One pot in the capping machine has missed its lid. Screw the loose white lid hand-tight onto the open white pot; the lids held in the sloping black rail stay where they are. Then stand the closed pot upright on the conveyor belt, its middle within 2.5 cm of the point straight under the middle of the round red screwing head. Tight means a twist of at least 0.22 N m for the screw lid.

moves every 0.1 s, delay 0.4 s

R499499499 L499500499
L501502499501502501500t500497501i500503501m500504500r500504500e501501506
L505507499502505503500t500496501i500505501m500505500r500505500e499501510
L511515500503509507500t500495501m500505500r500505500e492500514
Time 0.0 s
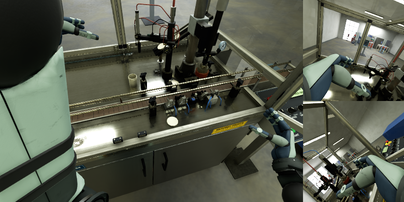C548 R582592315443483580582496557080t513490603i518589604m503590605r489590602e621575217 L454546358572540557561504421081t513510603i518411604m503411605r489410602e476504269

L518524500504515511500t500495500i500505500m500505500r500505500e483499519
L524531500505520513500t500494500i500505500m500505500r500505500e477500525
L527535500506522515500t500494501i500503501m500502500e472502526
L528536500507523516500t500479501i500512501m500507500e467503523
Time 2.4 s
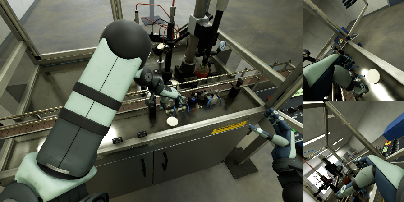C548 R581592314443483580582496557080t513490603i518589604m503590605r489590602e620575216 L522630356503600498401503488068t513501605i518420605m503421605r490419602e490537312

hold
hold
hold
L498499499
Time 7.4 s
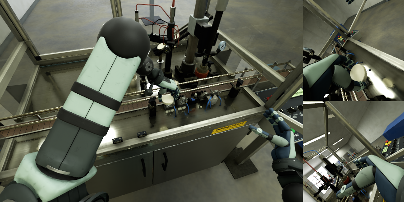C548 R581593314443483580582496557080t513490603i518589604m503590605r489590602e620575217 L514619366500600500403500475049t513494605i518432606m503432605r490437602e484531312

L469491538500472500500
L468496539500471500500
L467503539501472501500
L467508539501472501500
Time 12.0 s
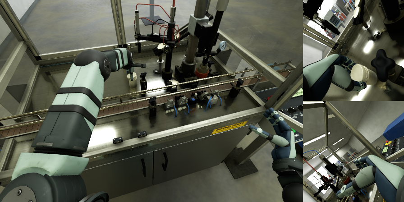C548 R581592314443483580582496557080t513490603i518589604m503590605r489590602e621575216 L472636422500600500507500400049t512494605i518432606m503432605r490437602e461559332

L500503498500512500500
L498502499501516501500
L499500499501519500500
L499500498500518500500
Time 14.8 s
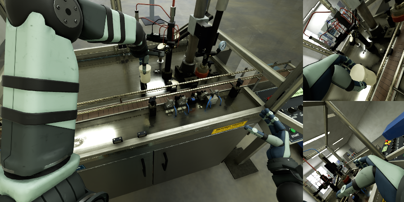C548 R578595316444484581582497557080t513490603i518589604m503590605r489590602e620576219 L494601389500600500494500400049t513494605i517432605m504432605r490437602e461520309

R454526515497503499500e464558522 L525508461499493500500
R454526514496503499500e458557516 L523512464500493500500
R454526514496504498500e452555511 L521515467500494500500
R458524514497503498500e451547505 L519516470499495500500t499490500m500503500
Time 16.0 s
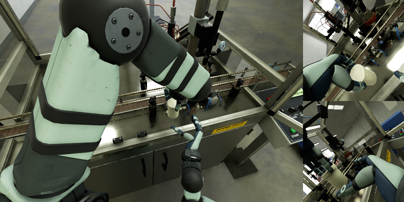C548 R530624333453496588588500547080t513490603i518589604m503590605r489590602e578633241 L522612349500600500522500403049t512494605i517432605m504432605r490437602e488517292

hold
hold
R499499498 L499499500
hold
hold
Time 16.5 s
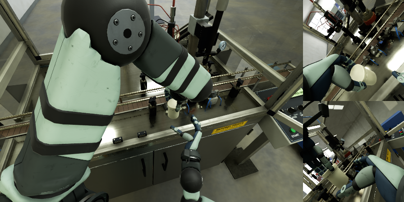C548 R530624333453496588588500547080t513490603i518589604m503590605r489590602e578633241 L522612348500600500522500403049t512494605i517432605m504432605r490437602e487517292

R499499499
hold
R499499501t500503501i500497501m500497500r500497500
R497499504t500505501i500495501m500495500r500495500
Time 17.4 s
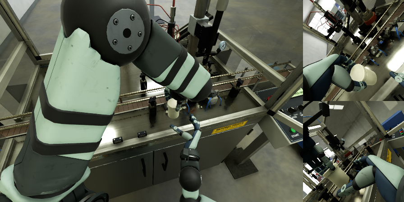C548 R529623336453496588588500547078t513494604i518584605m503585605r490585602e577632243 L522612349500600500522500403049t513494604i517432605m504432605r490437602e487517292

R487497523t500506500i500495500m500495500r500495500
R489498518t500506500i500495500m500495500r500495500 Lt499490500
R492499514t500506500i500495500m500495500r500495500e487498507
R494499510t500505500i500495500m500495500r500495500
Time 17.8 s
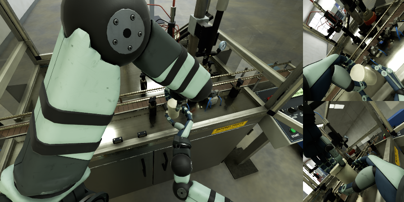C548 R523622347453496588588500547066t513500604i518578605m503580605r490580602e570630251 L522612349500600500522500403049t513494604i517432605m504432605r490437602e487517292

R496499506t500505500i500495500m500495500r500495500
R498499502t500505500i500495500m500495500r500495500
R499499500t500505500i500495500m500495500r500495500
Rt500504500i500495500m500495500r500495500
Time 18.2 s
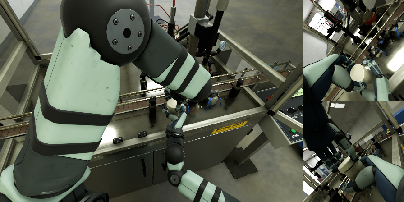C548 R519622354453496588588500547055t513506604i518573605m503574605r490574602e565629254 L522612349500600500522500403049t512494604i517432605m504432605r490437602e487517292

Rt500504500i500495500m500495500r500495500
Rt500504500i500495500m500495500r500495500 Lt502490500
Rt500504500i500495500m500495500r500495500
Rt500504500i500495500m500495500r500495500
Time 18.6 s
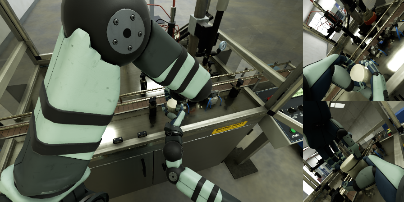C548 R518621355453496588588500547042t513512604i517566605m504568605r490568602e563628256 L522612349500600500522500403049t512494604i517432605m504432605r490437602e487517292

Rt500504500i500495500m500495500r500495500
Rt500504500i500495500m500495500r500495500
Rt500504500i500495500m500495500r500495500
Rt500504500i500499500m500495500r500495500
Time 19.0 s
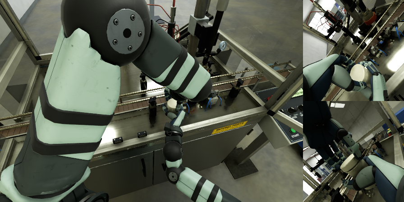C548 R518621355453496588588500547032t513516604i517560605m504562605r490562602e563628256 L522612349500600500522500403049t513494605i517432605m504432605r490437602e487517292

Rt500499500i500501500m500495500r500495500
Rm500495500r500495500
Rm500495500r500495500
Rm500495500r500495500
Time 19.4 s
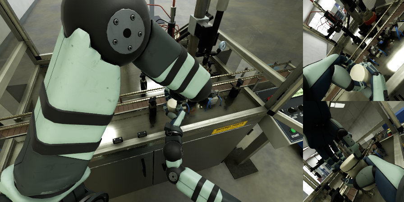C548 R518621355453496588588500547024t513520605i517556606m504556605r490556602e563628256 L522612349500600500522500403049t513494605i517432605m504432605r490437602e487517292

Rm500495500r500495500 Lt500481498i500511499m500506499
Rm500495500r500495500 Lt502466493i500519497m500510498
Rm500495500r500499500 L500499499500504500500t503456486i500526494m500514497
R500499498500498500500m500495500r500501500 L500499499500511500500m500514496
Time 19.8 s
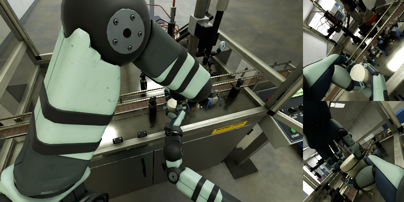C548 R518621355453496588588500547023t513518605i517558606m504550605r490550602e563628256 L522612349500600500522500403049t513494605i517432605m504432605r490437602e487517292

R499499498500495500500t501516497i500491498m500497498r500498499 L500499498501520499500t504456485i498528493m501516496r500502500
R498499498500492500500t503531489i500483494m500494495r500496498 L500499498501530499500i498528492m501517495
R498499498500491500500t505541479i499476490m501491493r501494497 L500499498500537500500
R498499498500490500500t504535482i499481492r501494497 L499499499500540500500r500506499
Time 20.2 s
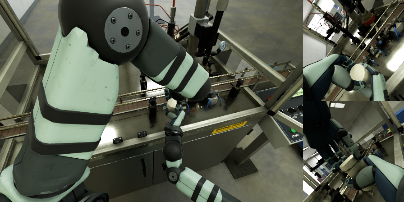C548 R518621355452496588588500548020t513518605i517558606m504544606r490547602e564628255 L522612349500600500514500401046t513491605i519432606m503432605r490437602e486516293

R498500498500489500500t503529485i498485494m500494497r501494498 L499499499501542499500
R498499497500489500500t502528487i497488496m498496499r500495498 L500499499501543499500
R499499497500490500500t502529486m499497499 L500498499501544500500t502456484m501516496r500502499
R500500497500490500500e515496496 L500498499501544500500
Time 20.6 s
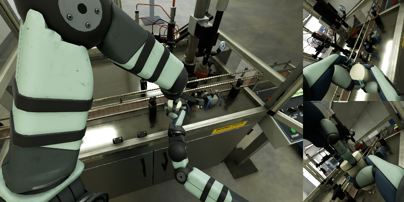C548 R517621355443496582582500557002t514529601i519548602m505539601r490545601e569627255 L522612348500600500470499405046t514491605i518432605m503432605r490438602e476514296

R500500497500490500500 L500498499501543499500
R500500497500489501500t503531484m500498499r501497499 L500498499500544499500t501456484r501504499
R500500496499489501500 L500498499500544500500
R500501497499489500500 L500499499501544500500
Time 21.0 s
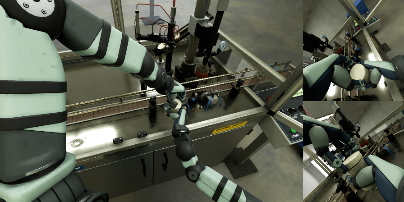C548 R516621354430496572572500570003t514527602i516548602m504538601r490543600e577624253 L522613348499600500418499443046t515491605i518432605m503433605r489440602e459516304

R500501497500490500500 L500499498501543500500
R500500496500490501500 L500499498501544500500
R500500496500489501500 L499499498501544500500
R500500496500489500500 L499499499500543500500t500456484
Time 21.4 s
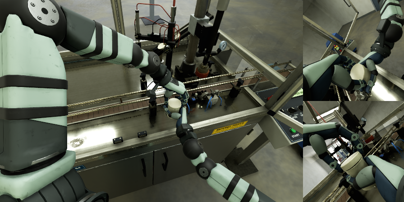C548 R515621353419497558558500581003t514528601i516548602m504538601r490543600e585620252 L522612348500600500401500514046t515491605i519432605m503433605r490440602e454525314

R500500496500490500500 L499499499500543500500
R501500496501490501500 L499499499501543500500
R501500496501490501500 L499499499501543501500
R500501496500489500500t502531485m500498500 L499500499501543501500
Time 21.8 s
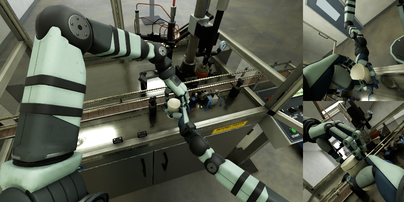C548 R514621352411497545545500589003t514528601i516548602m504538601r490543600e588616252 L522612348500600500431501572046t514491605i519432605m503432605r490440602e462534321

R500500496500490500500 L499500499502542501500
R500500496500491500500 L499499499502540501500e529515497
R500499496500491500500 L499499499502535500500
R500499496500493500500 L499499499501530500500
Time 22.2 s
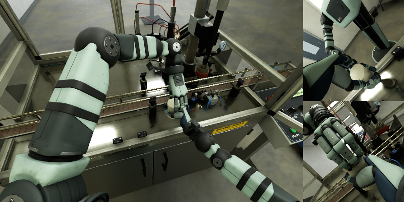C548 R513621350405496530530500595003t514528601i516548602m504539601r490543600e590613254 L521612348501600499490501599046t512491605i519432605m503432605r489440602e473545324

R500499496500494501500 L499499499501526501500e519506494
R499499497500495501500e498501501 L499499499502521501500
R499499497500496500500 L500499499502517500500e514498492
R500499497500496500500 L499499499502514500500
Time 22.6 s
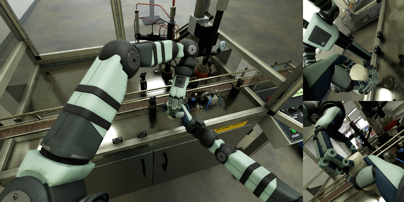C548 R513621349402497518518499598003t512528601i516548602m504539602r490543600e590610255 L521613348501600499543501591046t513491605i518432605m503432605r489440602e483550323

R500499497500496501500 L499498499502510500500
L499499499501505500500t498457484i499529492r501502500
hold
Lt496456484r501500501
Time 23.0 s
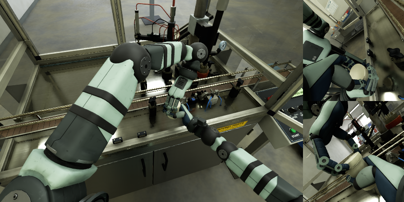C548 R513621349401497512512500599003t512528601i516548602m504539602r490543600e590610256 L521613348500600499565501576046t515491605i518432605m503433605r489441601e488548320

hold
R499499497500498500500 L499499499501502500500
R499499497500495500500 L499499499501505500500t494456484r501499500
R499499496500492501500 L499499499501508500500
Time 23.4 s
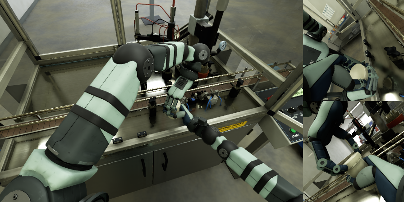C548 R513621349401497511511500599003t512528601i516548602m504539602r490542600e590610256 L521613348500600499568501573046t517491605i516432605m502433605r490441602e489549319

R499499496501491501500t504530485r500496498 L500499499502509500500
R499499496501492501500 L500499499502507500500t492456484r501503500
R499499496500494500500 L499498499501505500500
hold
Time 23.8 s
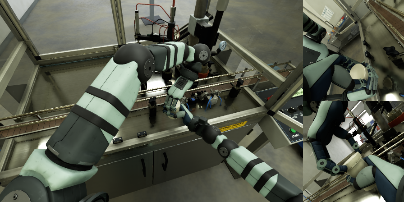C548 R513621348400497506506500600003t512528601i516548602m504539602r490542600e589609257 L521613348500600499572501569046t517491605i515432605m502433605r490440602e490549319

L499499499t489456483r500498500
R499499497501498501500r500499500
hold
Lt489456483i503530492m503516495r500503500
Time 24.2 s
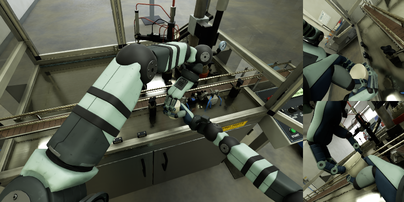C548 R513621348400497500500501600002t513529601i516548602m504539602r490541599e589608258 L521613348500600499576500565046t518491605i514432605m502434605r490441602e491549318

Rt502517494i501492498m500499500
Rt500502500i500499500m500499500r500499500
Rt500499500i500501500m500501500r500500499 Lr500499500
Rr500501500
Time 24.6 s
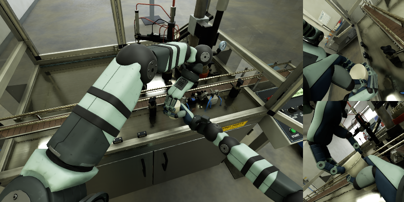C548 R513621348400497500500501600002t513529601i516548602m504539602r490541599e589608258 L521613348500600499576500565046t517491605i514432605m502433605r490440602e491549318

Rt500501499m500502500r500502500 Lt498456485i500527493m502516496r501506499
R499499499i500501500m500502500r500502500 Lt507457487i499523494r501508498
Rt500498500i499505501m500506501r500506500 Lt512457488
Rt500491502i500514503m500513502r499513502 Lt515457488r500509498
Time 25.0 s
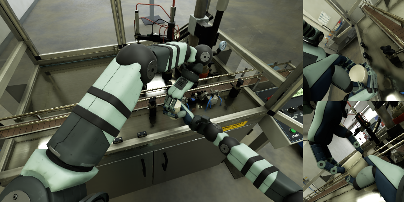C548 R513621347400496499499500600007t513525602i516550602m504540602r490541599e589608258 L521613348500600500576500565045t501492603i518435605m504432605r490436603e491549318

Rt500484502i501521502m500522502r499525502 Lt516457488
Rt500479502i501521501m500523502r500524502 Lt517456487
Rt500478500i502515500r501515502
Rt500486500i501511500m499516500r501513501 Lt515455486m499516496
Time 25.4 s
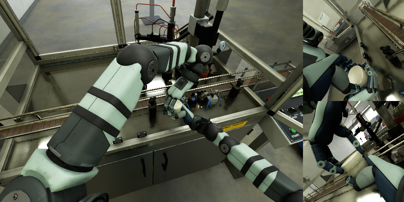C548 R513621347400496499499500600016t513522602i515556604m504545603r490548599e589608258 L521613348500600500577500564044t498491602i520436605m506432605r490436603e491549318

Rt500492500i501509500m499514500r500511500
Rt500494500i500508500m500515500r500512500 Lt513454485i497523493
Rt500493499i500506500m500513500r500512500
Ri500505499m500509500
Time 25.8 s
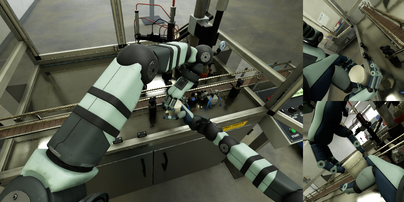C548 R513621347400496498498500600058t513501604i517576605m504567605r490570602e588608258 L521613348500600500577500564046t504493603i520435606m505433605r490438602e491549318

Rt500498500 Li498526493r500501500
hold
Lr500499500
Ri500499501
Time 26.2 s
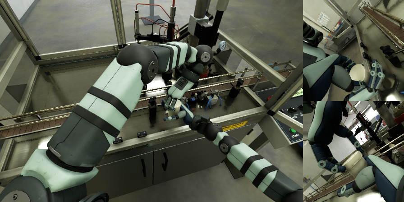C548 R513621347400496498498500600080t513491603i517587605m503586605r490586603e588608258 L521613348500600500577500564047t514492604i518433606m504433605r490441602e491548318

hold
Lt503455484r500503499
hold
hold
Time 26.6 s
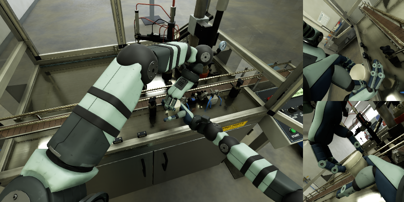C548 R513621347400496498498500600080t513491604i517589604m503588605r490588602e589608258 L521613348500600500577500564046t515492605i517433606m504433605r490440602e491548318

hold
hold
Ri501500500
hold
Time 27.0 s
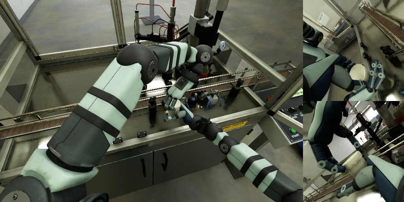C548 R513621347400496498498500600080t513491604i518587605m503588605r490588602e589608258 L521613348500600500577500564046t515492604i517433606m504433605r489441602e491548318

Lt502455484r500501500
R501499498
R502499498 L499499498500497500500
R503499499 L499499498500491500500
L499499499500485500500
R501500499 L499499499500480500500
R501500499i499501500 L499500498500478500500t502455484
L499499498500476500500
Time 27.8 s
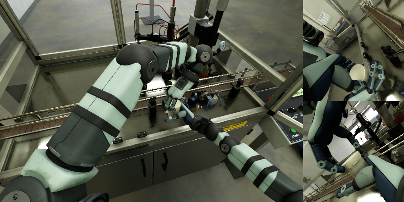C548 R514621347400496498498500600080t513491604i518586605m503588605r490588602e589608258 L521613348500600500573500568046t514492604i517433606m504433605r489440602e490548319

L499499498500474500500
L500499498500472500500
L500499498500471500500
L500499498500470500500
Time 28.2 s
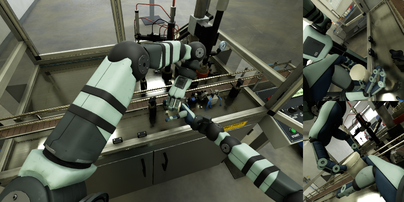C548 R515622347400496498498500600080t513491604i518587605m503588605r490588602e589608258 L521613348500600500546500589046t513492604i517433606m504433605r489440602e485548321

R501499498 L500499498500469500500
L500499498500468500500
R503499499 L500498498500468500500
R506499499i501500500 L500498498500467499500
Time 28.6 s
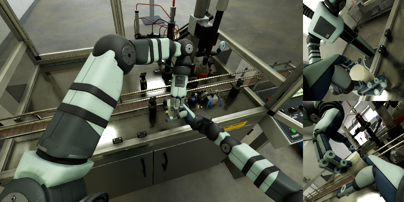C548 R515622347400496498498500600080t513491604i517587605m503588605r490588602e589608258 L521613348500600500504500600046t512492604i517433606m504433605r489440602e477544323

R512499499 L500499499500466499500
R520499499 L500499499500465500500e474488496
R528500499 L501499500500470500500
R533500499 L501498502500481500500
